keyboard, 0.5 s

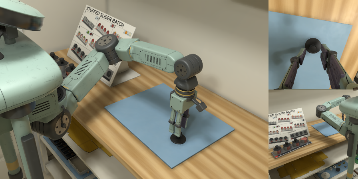R 180 689 825, -1 100 0, -70 0 -71, 42. Base. Camera 757, 1 54 84, 100 -2 0

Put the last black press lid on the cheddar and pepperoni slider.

> f13
